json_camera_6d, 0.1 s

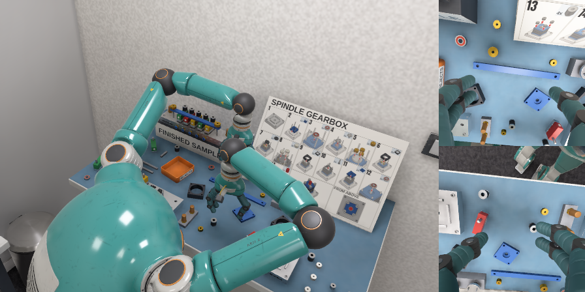R 24 198 1174, -6 79 62, -92 -28 26, 64, tips 0 -41 145, 12 40 147, -12 40 146. L 64 51 1356, -6 78 62, 89 32 -32, 99, tips 0 60 146, 12 -57 147, -12 -57 147. Base. Camera 1014, 7 -78 -62
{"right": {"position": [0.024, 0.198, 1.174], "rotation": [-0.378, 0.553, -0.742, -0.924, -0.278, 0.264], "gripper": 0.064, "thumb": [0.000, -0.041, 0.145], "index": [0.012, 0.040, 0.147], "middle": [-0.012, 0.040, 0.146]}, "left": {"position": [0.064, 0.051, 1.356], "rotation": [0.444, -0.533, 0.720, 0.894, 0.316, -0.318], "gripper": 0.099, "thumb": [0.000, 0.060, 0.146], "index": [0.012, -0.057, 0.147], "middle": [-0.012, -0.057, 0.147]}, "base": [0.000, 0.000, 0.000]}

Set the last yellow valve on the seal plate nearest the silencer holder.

{"right": {"position": [0.024, 0.198, 1.174], "rotation": [-0.378, 0.553, -0.743, -0.924, -0.278, 0.264], "gripper": 0.064, "thumb": [0.000, -0.041, 0.145], "index": [0.012, 0.040, 0.147], "middle": [-0.012, 0.040, 0.147]}, "left": {"position": [0.041, 0.007, 1.380], "rotation": [0.120, -0.606, 0.786, 0.991, 0.126, -0.055], "gripper": 0.085, "thumb": [0.000, 0.055, 0.146], "index": [0.012, -0.046, 0.147], "middle": [-0.012, -0.046, 0.147]}, "base": [0.000, 0.000, 0.000]}
